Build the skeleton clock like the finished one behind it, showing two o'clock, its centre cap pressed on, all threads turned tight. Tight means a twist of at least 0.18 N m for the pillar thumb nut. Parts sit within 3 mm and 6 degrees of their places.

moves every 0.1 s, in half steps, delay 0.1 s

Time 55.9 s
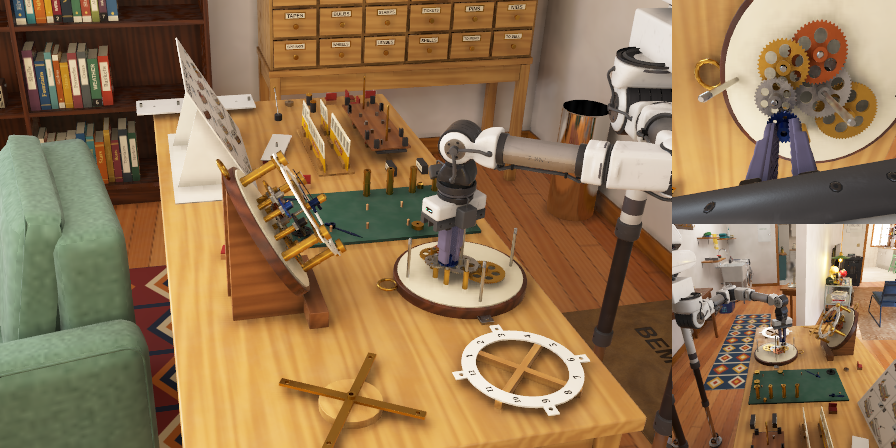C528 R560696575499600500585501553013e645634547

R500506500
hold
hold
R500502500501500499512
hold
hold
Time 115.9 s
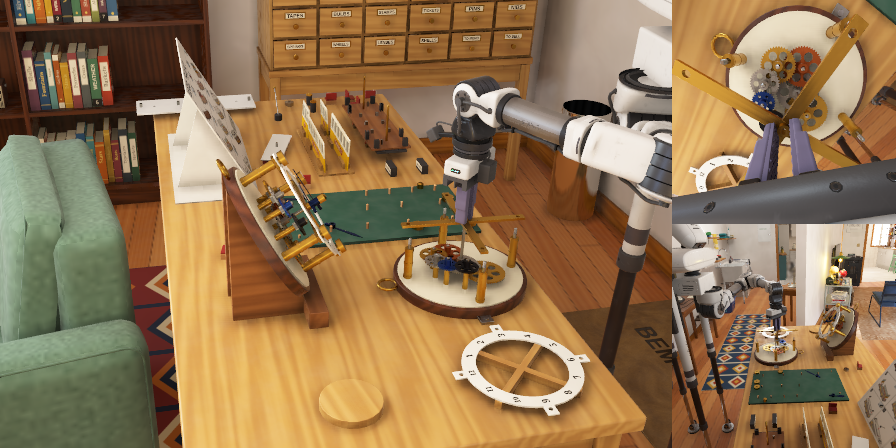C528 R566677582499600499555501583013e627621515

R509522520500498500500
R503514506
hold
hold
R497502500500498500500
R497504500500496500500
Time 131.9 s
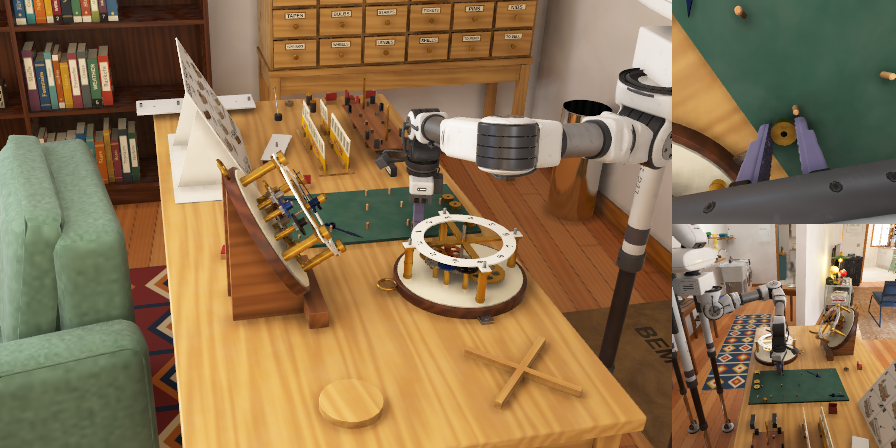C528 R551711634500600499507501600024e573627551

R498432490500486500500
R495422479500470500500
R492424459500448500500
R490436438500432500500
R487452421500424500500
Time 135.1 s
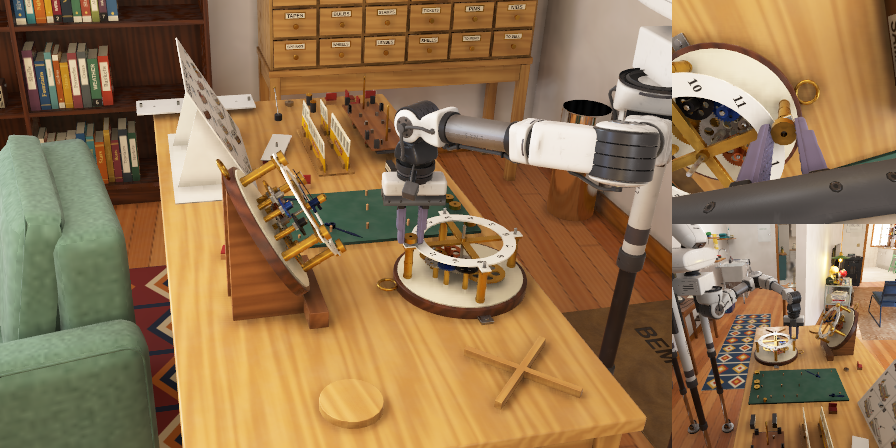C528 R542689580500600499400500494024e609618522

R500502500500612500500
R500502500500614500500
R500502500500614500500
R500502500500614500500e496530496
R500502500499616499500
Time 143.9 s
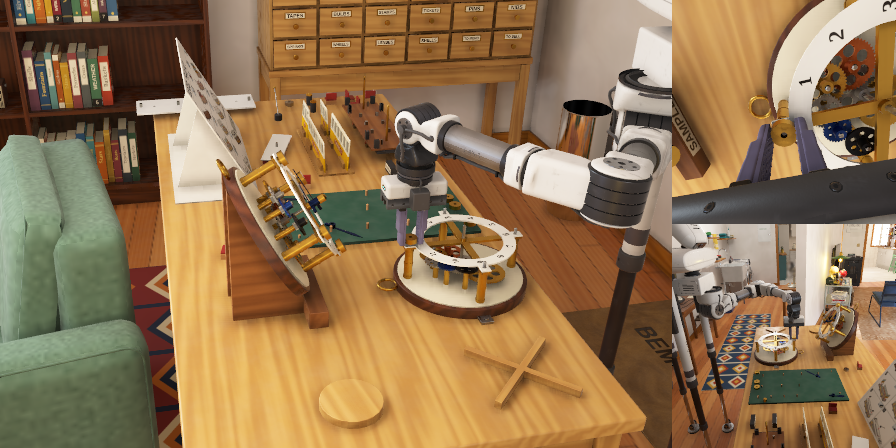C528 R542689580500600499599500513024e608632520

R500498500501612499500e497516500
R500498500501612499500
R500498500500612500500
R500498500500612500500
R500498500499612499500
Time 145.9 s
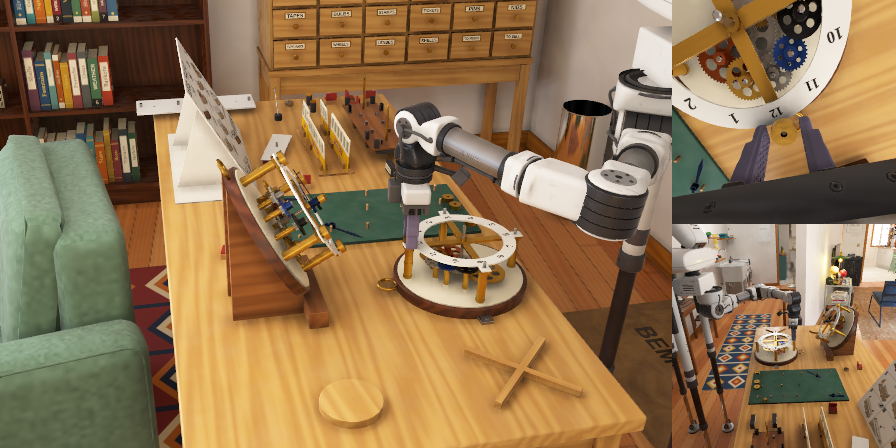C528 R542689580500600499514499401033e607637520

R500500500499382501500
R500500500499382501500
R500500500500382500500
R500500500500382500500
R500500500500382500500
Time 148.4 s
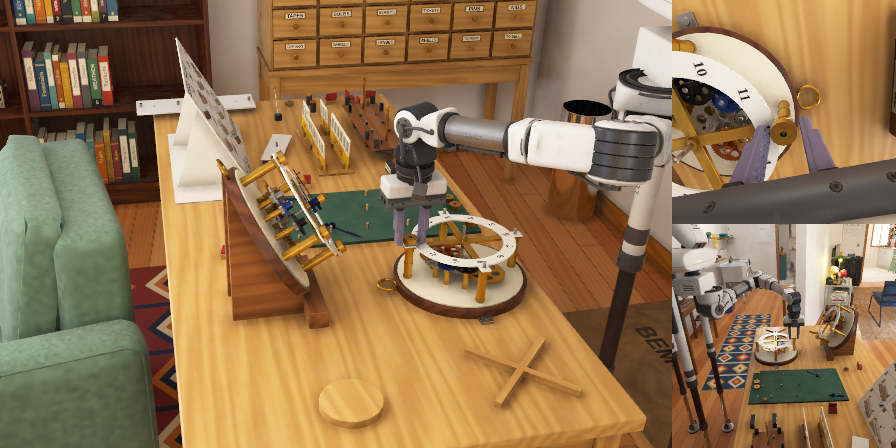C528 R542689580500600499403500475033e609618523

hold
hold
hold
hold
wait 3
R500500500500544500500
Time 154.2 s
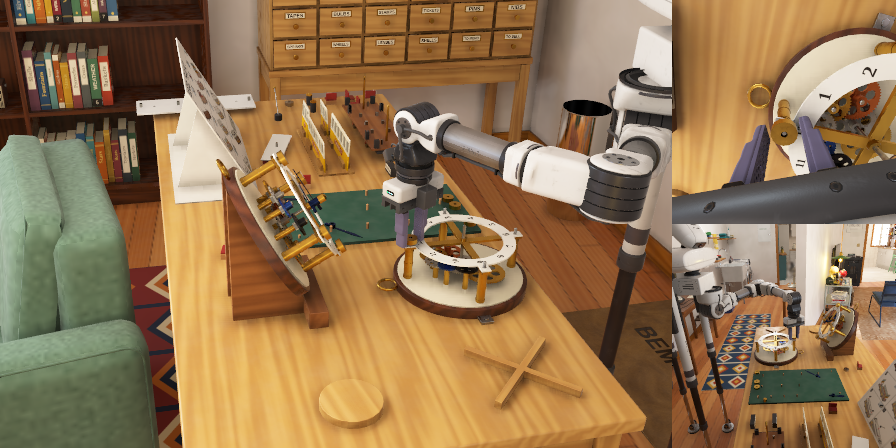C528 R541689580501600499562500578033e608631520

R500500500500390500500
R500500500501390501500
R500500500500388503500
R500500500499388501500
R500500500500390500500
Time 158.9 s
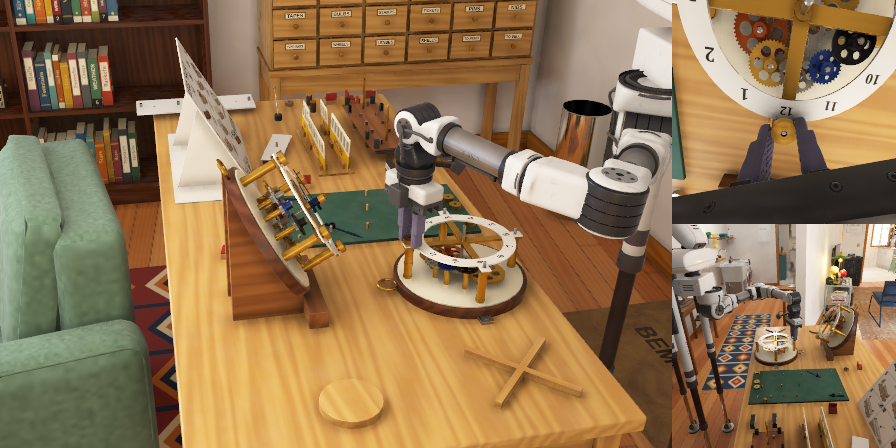C528 R542689580500600499548499413024e608636520

R500500500499612499500
R500500500500610500500
R500500500499604499510
R500500500499568499509
hold
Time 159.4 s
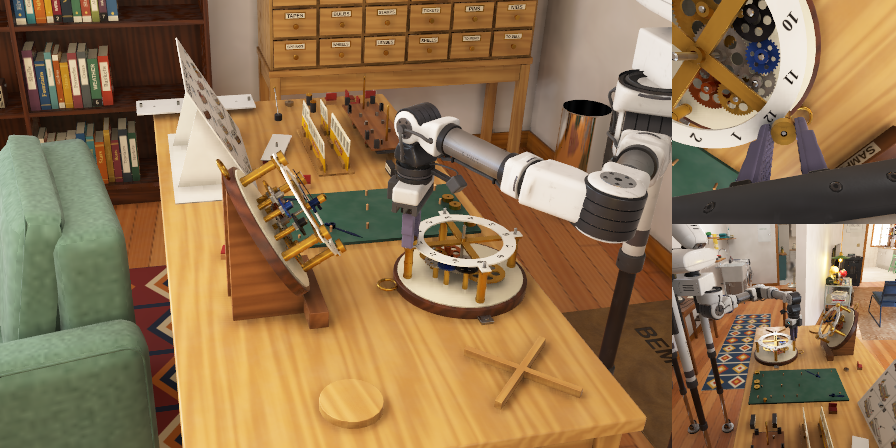C528 R542689580500600499458499409024e607638520

R500500500500504500500
hold
hold
R500500500500492500500
R500500500500456500500
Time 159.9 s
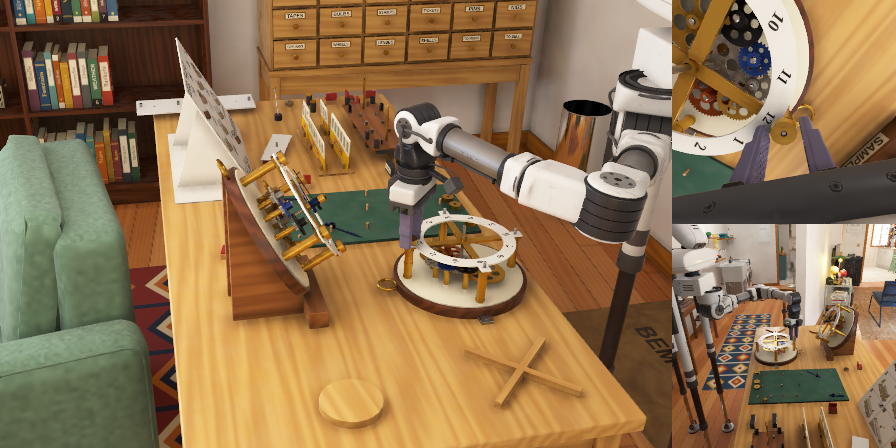C528 R542689580500600499454499411033e607638520

R500500500500416500500e501498499
R500500500500396500500
R500500500500392500500
R500500500500390500500
R500500500499390501500e500496500
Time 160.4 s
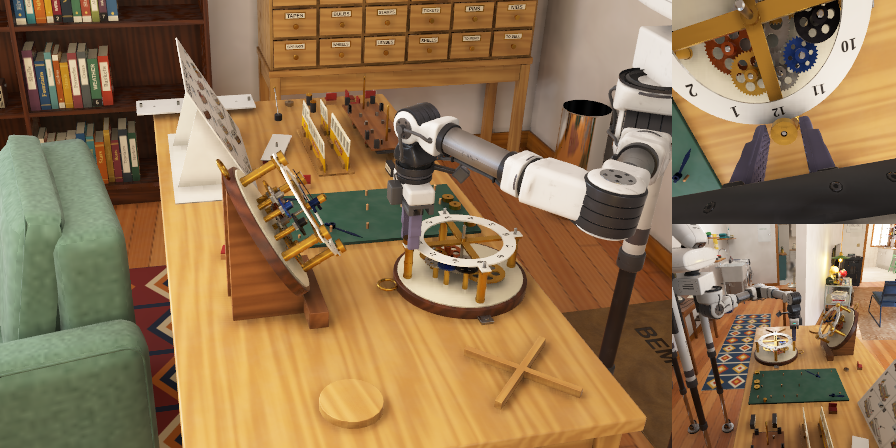C528 R542689580501600499529499404033e607637520

R500500500499390501500
R500500500500390500500
R500500500500390500500
R500500500500390500500
R500500500499390501500
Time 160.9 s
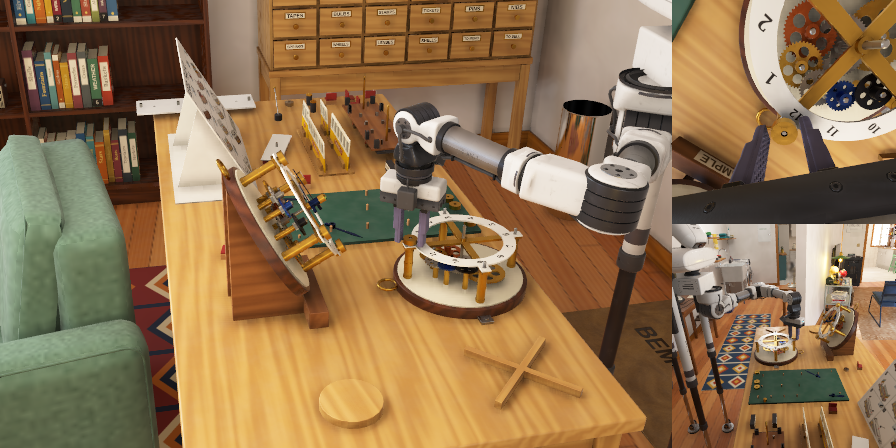C528 R542689580501600499595499470033e607635520

R500500500499390501500
R500500500500390503500e503494500
R500500500501390501500
R500500500500390500500
R500500500500390500500
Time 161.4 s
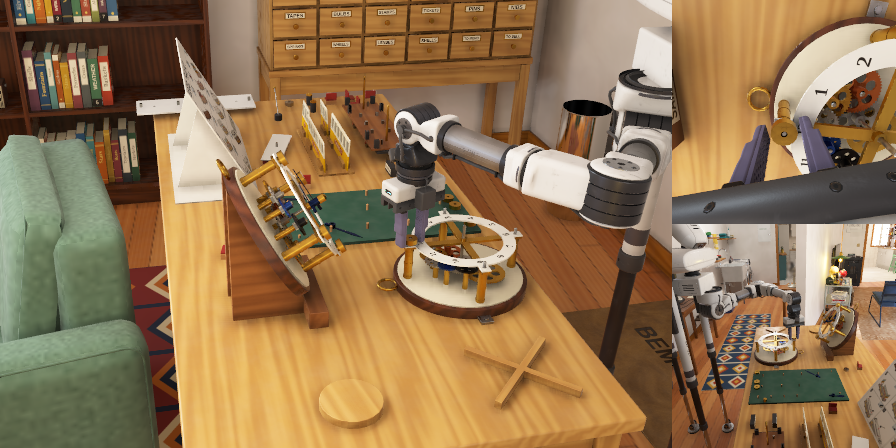C528 R542689580501600499571500570033e608631520

R500500500499390501500
R500500500499390501500
R500500500500390500500e503488500
R500500500500390500500
R500500500500390500500
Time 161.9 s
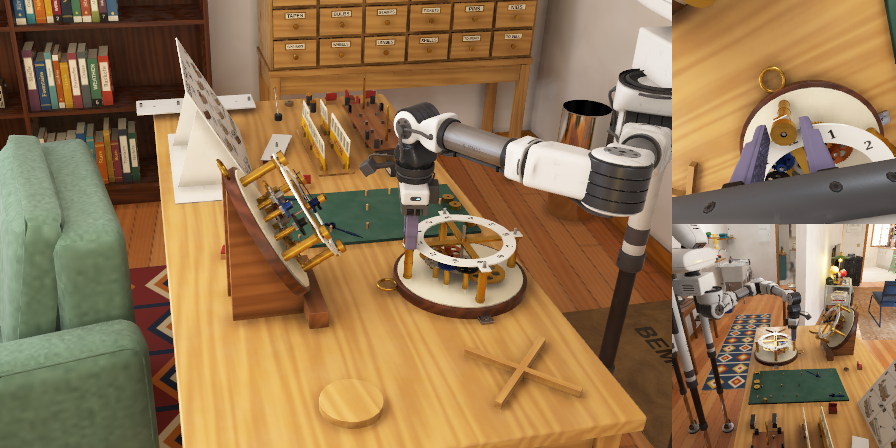C528 R542689580501600499491501600033e608628521

R500500500499390501500e501486501
R500500500499390501500
R500500500499396501500
R500498500500434500500
R500500500500474500500
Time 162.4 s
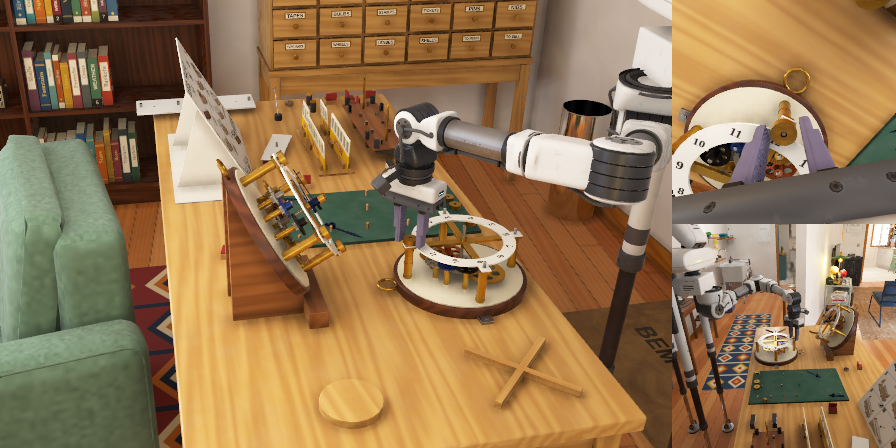C528 R542689580500600499415501552033e608624521

R500500500
R500500500500500500467
hold
hold
hold
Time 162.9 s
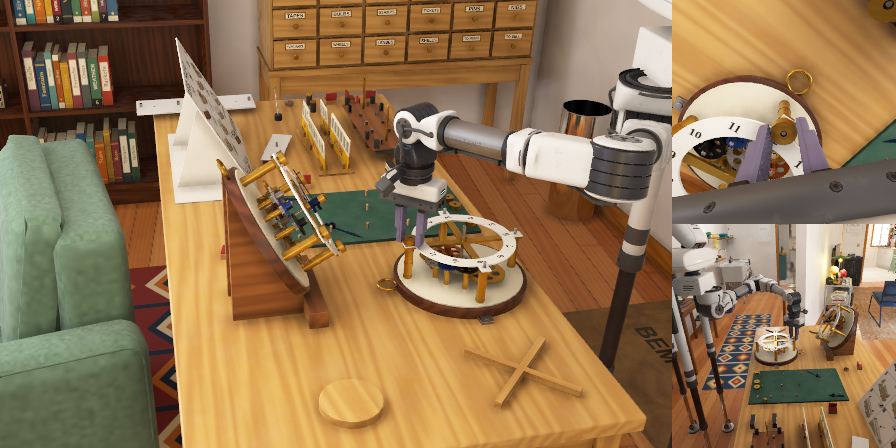C528 R542689580501600499412501548024e608623521

hold
hold
R500500500500544500500
R500500500500586500500
R500500500500608500500
R500500500501608499500
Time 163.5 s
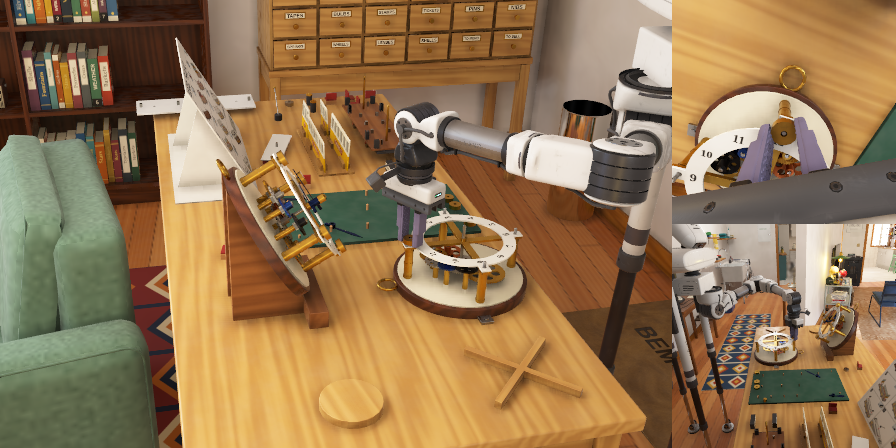C528 R542689580500600499437501577024e608625521

R500500500501610499500
R500500500501610499500
R500500500501610499500e496524499
R500500500501608499500
R500500500501608499500
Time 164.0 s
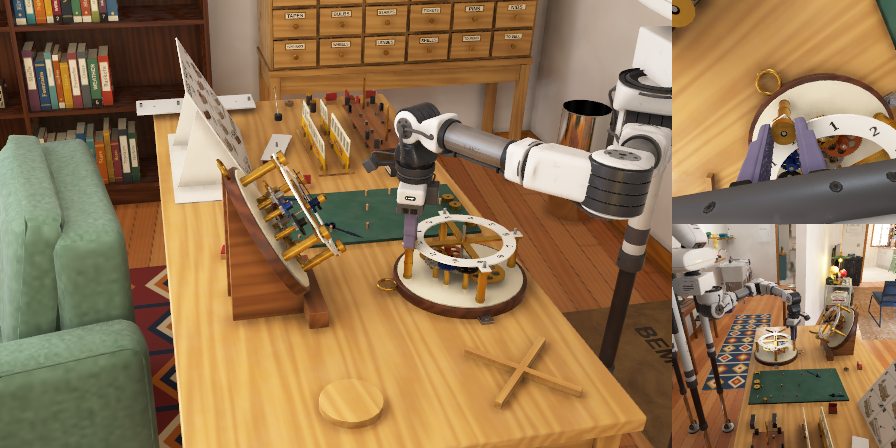C528 R542689580500600499529501596024e608629520

R500500500501610499500
R500500500501610499500
R500500500501610499500
R500500500500610497500
R500500500500606497500
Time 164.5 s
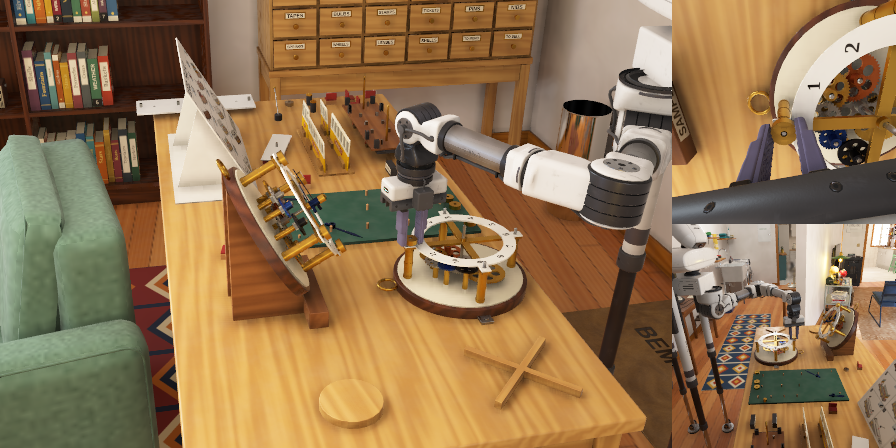C528 R542689580500600499595501530024e608633520

R500500500500590497500
R500500500501572499500
R500500500501562499500
R500500500499558499500
R500500500499558499500
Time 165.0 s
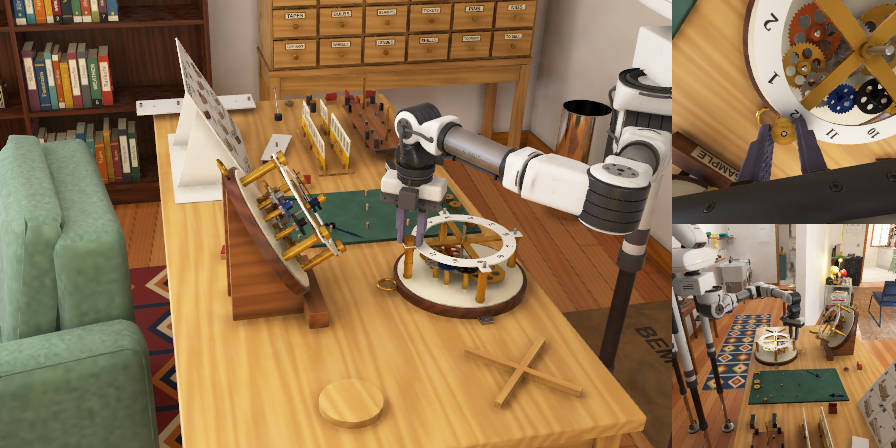C528 R542689580500600499592500461024e608635520

R500500500499554499500
R500500500500536500500
R500500500500516500500
Re500508500
hold
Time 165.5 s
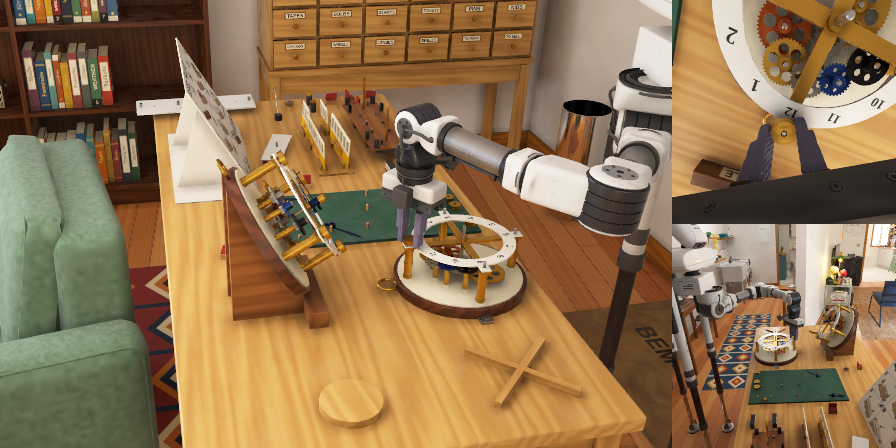C528 R542689580500600499576500435024e608636520

hold
R500500500500516500500
R500500500500528500500
R500500500500534500500
R500500500500536497500
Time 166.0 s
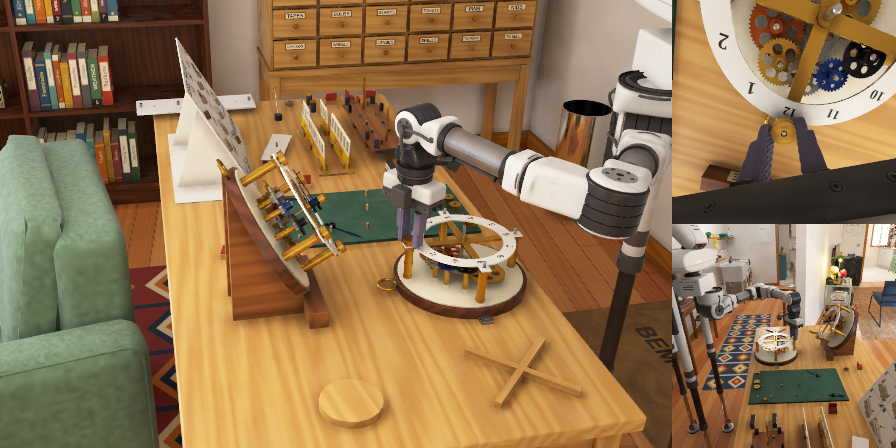C528 R542689580500600499568500427024e608636520

R500498500500536497500
R500498500500536500500
R500498500500536500500
R500498500500534500500
R500500500500522500500
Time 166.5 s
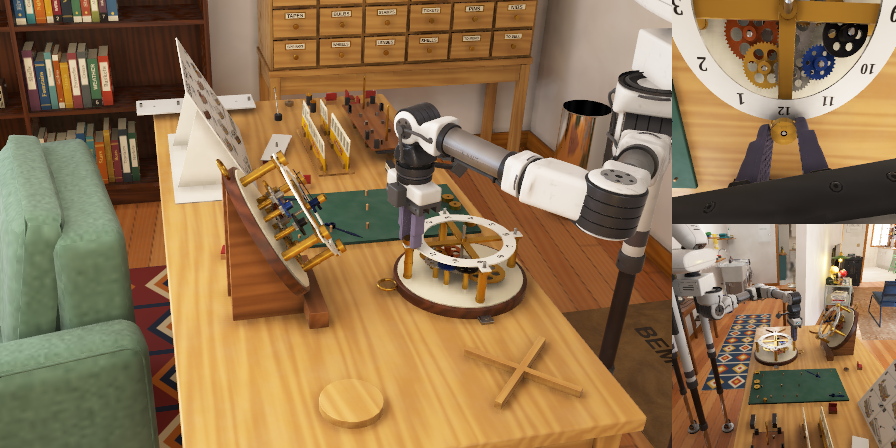C528 R542689580501600499544499410025e607637520

hold
hold
R500500500500502500510
hold
hold
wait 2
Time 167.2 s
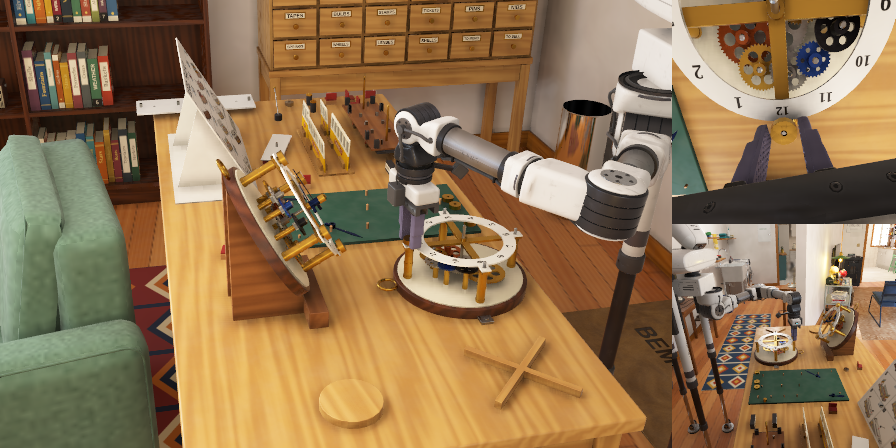C528 R542689580500600499538499408036e607637520

hold
R502478504
R507460513500494500500
R525460538500468500500
R542474563500438500500
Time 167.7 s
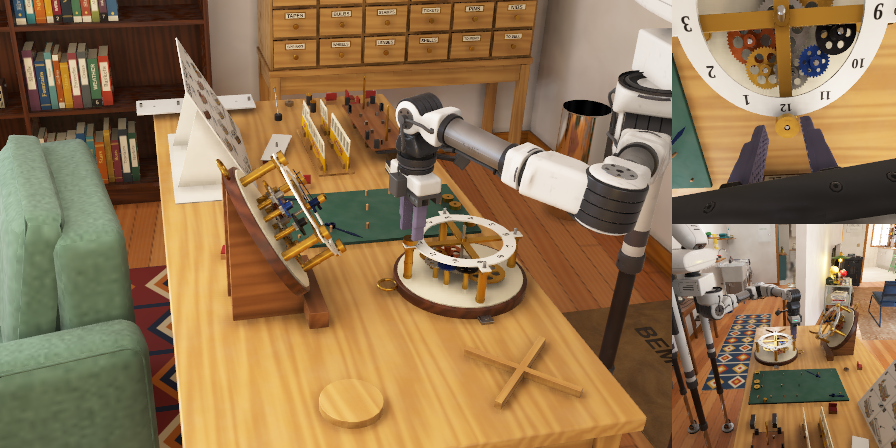C528 R543684582500600499541499409035e607635520

R551490579500422500500
R554500582500420500500
R556506584500420500500
R556508584500418500500
R554508585501418501500
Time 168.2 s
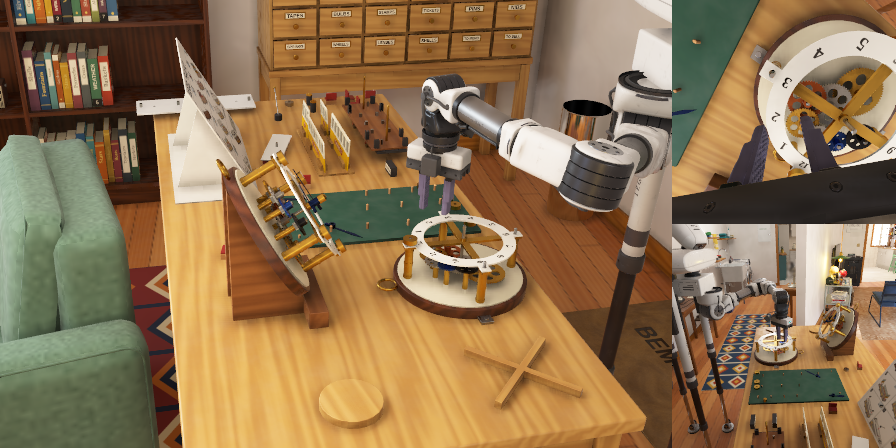C528 R556683602500600499589500455035e602628524

R554508585501418501500
R556508584503418500500
R556508584501418499500e449474551
R554512582501420499500
R553520581501420501500
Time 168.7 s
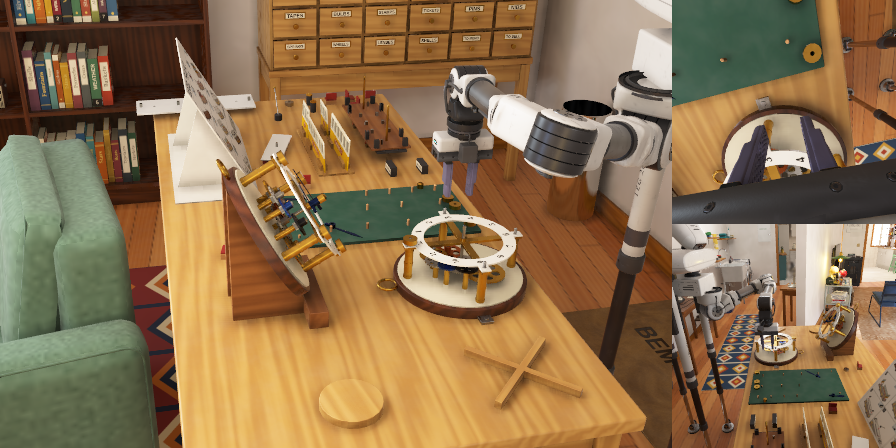C528 R571685626500600499595500532035e587618539

R547538573501418501500
R540556560501422501500
R525566538501442499500
R513566518501466499500
R503554506500484500500
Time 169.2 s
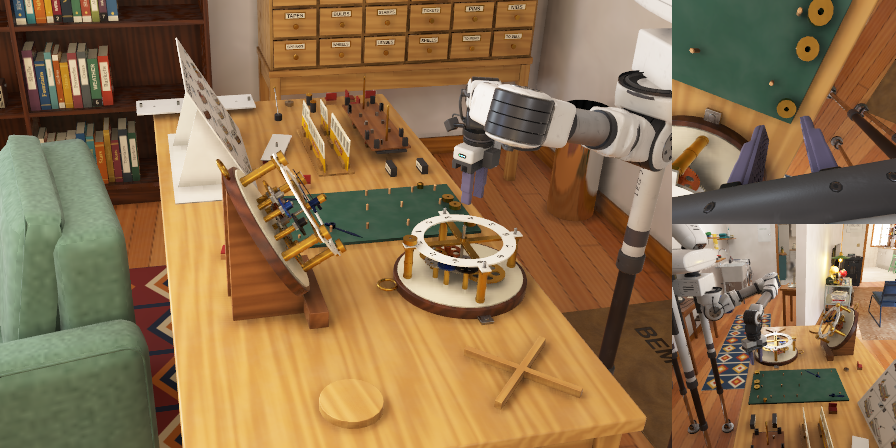C528 R579699639500600499563501577035e576617553

R501538501
R500518500
R500506500
hold
hold
R500516500
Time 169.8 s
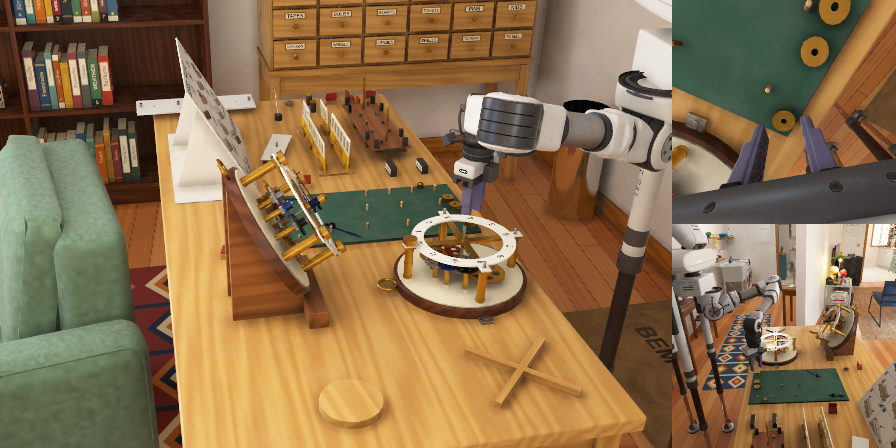C528 R579704640499600499561501579035e574619554

R500530500501500501500
R500536500
R500528500
R500516500
hold
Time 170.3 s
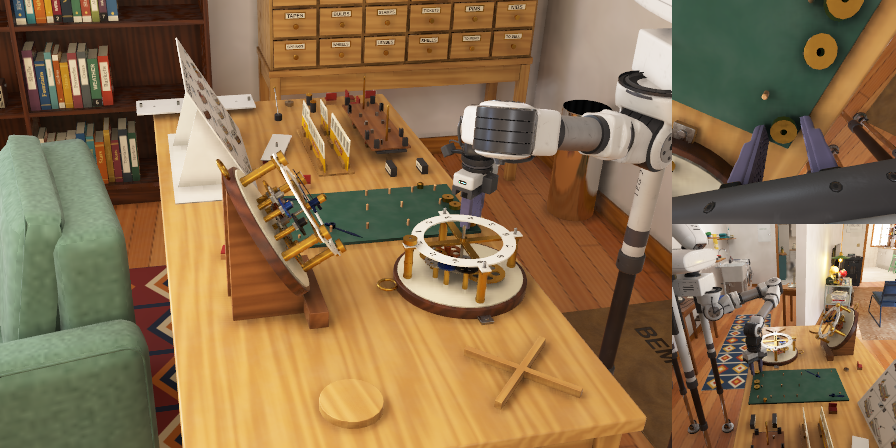C528 R579711640499600500561501579035e573622555

hold
R500500500500500500464
hold
hold
hold
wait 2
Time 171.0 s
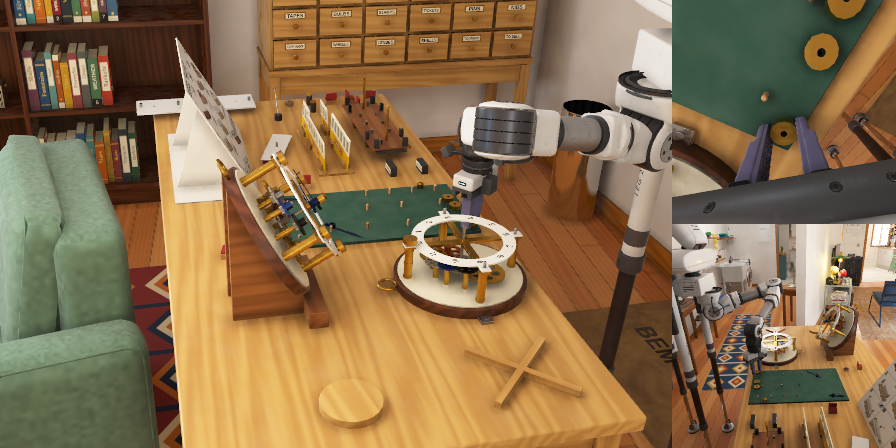C528 R579711640499600500561501579026e572623555

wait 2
R500476500
R499450499500496500500
R495426487500482500500
R491416472501462499500
R486420448501440499500e559474435
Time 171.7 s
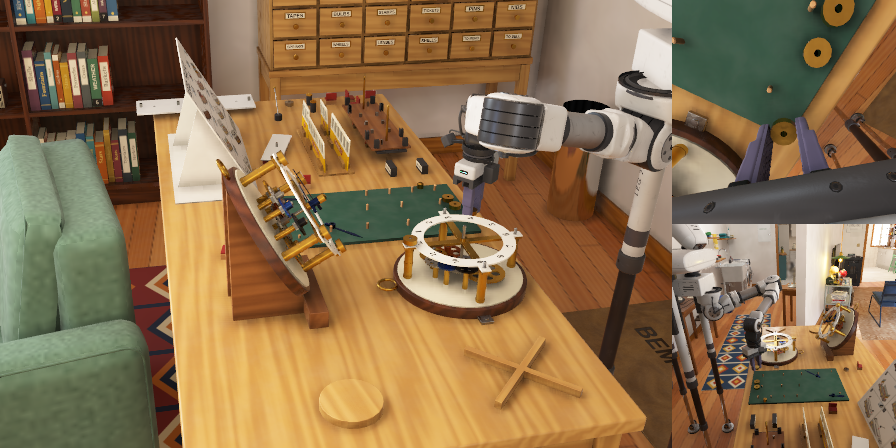C528 R579702639499600500557501582026e575618553

R480434425499426499500e567504415
R475452410499418499500e579506415
R475464402499416499500
R478470399500418500500
R481472399500418500500e603488435
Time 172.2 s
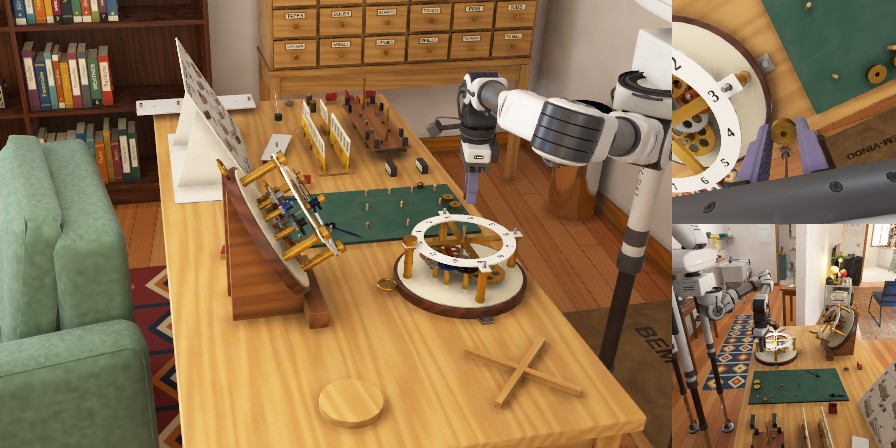C528 R574687620500600500497500600026e595614533

R484472399500418500500e596516440
R488472397499418499500e596514448
R493474397499418499500e600502460
R496472397499418499500e604482472
R500472395497418500500e603476482
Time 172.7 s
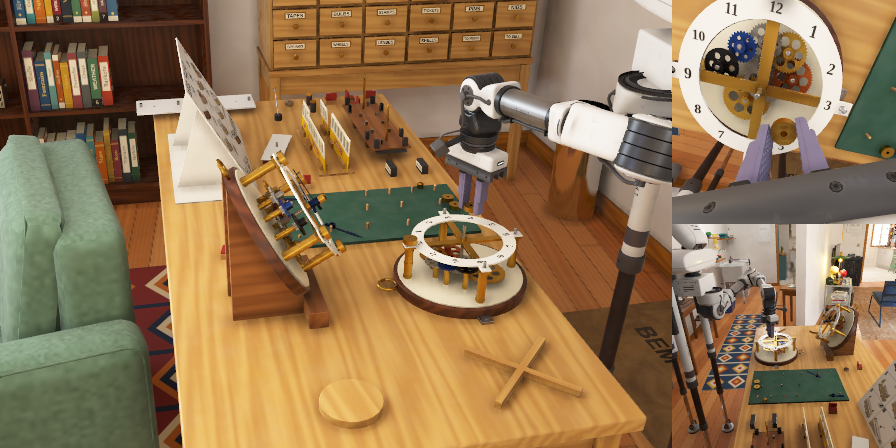C528 R571679591500600500425500567026e627614518

R505476397497418500500e599478489
R506490398500420500500e585516484
R508506402500422500500e575532483
R507532426500434500500e552528489
R505550455497450500500e527516495
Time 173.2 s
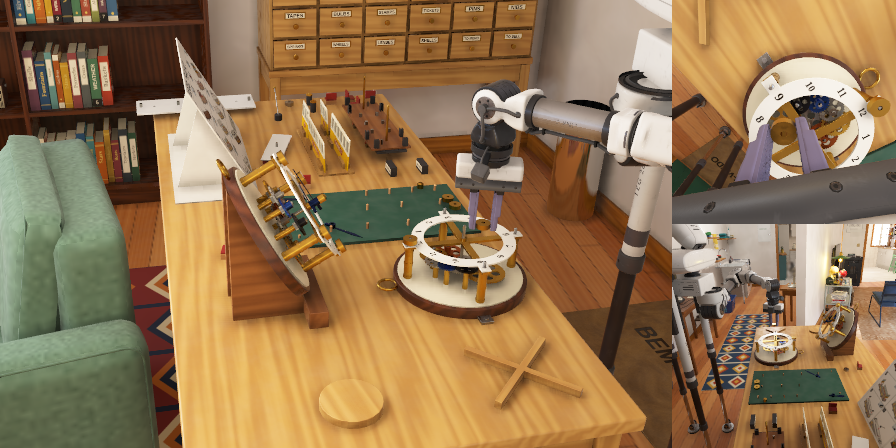C528 R573676565500600500400500501026e648616514

R502552480497472500500e507514496
R501538493
R500520500
hold
hold
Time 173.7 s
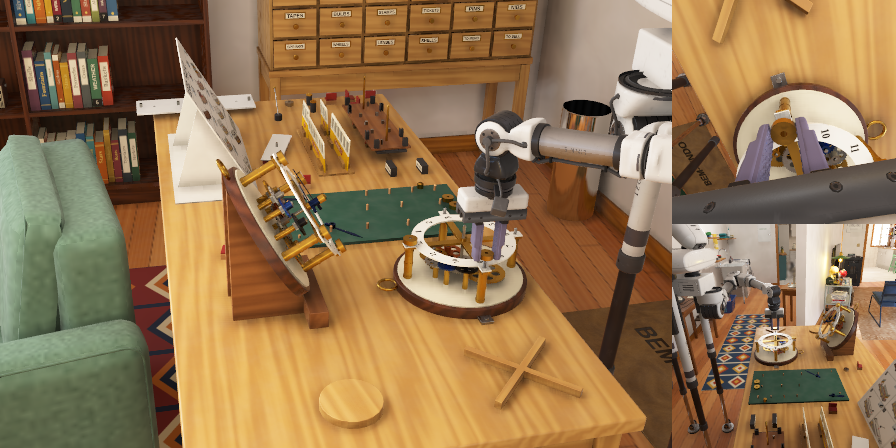C528 R573686561500600499401500483026e649619513

R500500500
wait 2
R499502499
R499506499
R500510500
R500514500
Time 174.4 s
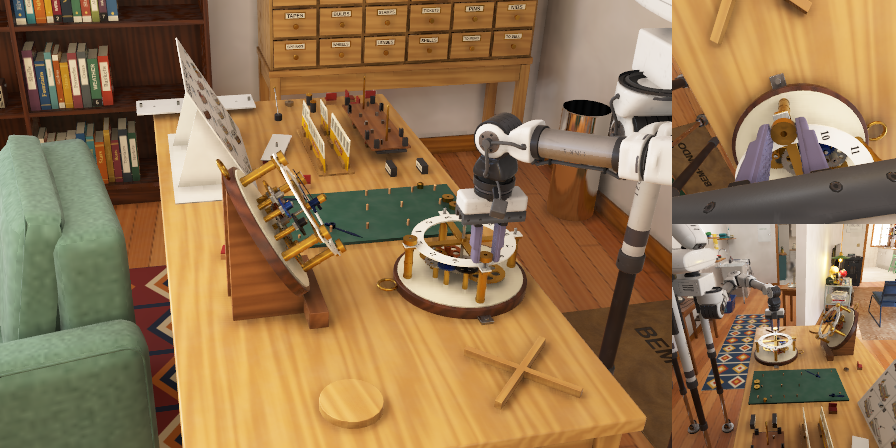C528 R573687561500600499401500484026e648619513

R500514500
R500510500
hold
hold
R500502500500544500500
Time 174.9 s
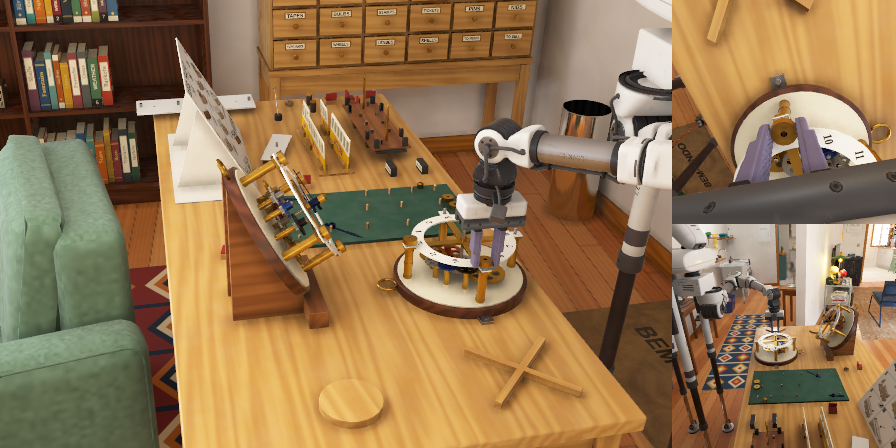C528 R573689561500600499401500484026e648620513

R500502500500588500500
R500502500501610499500
R500502500501614499500
R500502500500614500500
R500502500500614500500e497536494
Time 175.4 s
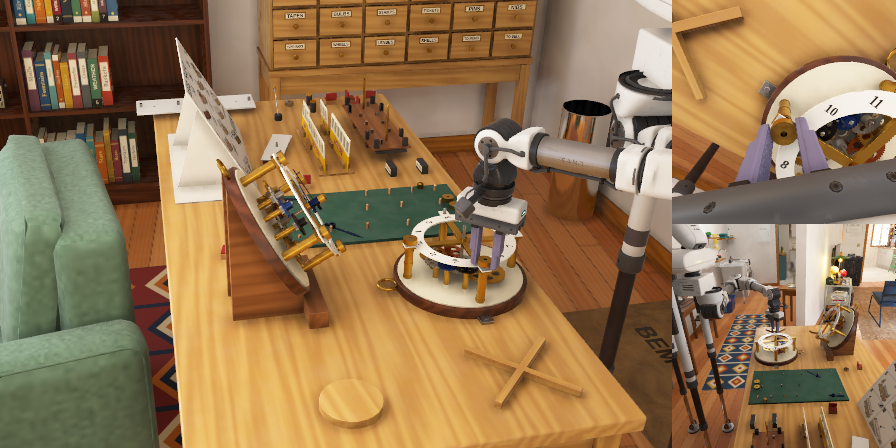C528 R573689561500600499419501559026e648624512

R500502500501614499500
R500502500501614499500
R499502501500614500500
R499502501500614500500
R499502501501614499500
